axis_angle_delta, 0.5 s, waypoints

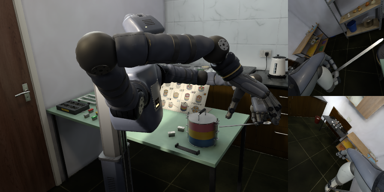R 463 -269 464, 0 0 -100, 100 0 0, 96, tips 15 -12 123, 21 106 124, 4 106 125, -13 107 122, -28 104 102. L 562 205 208, -2 0 -100, -25 97 1, 0, tips 18 -35 107, 19 -54 109, 6 -45 65, -10 -42 58, -21 -41 53. Base. Camera 362 -941 764, -29 90 -33, 96 28 -7

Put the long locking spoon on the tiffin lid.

right position: 0.0 0.0 0.0; thumb: 0.0 0.0 0.0
left position: 0.2 4.4 -5.0; rotation: 0.00 0.01 -1.00 35.7; thumb: 0.0 -0.4 -0.1; index: 0.1 0.4 -0.3; middle: 0.0 0.0 0.0; ring: 0.0 0.1 0.1; little: 0.0 0.0 0.0
base: 0.0 0.0 0.0
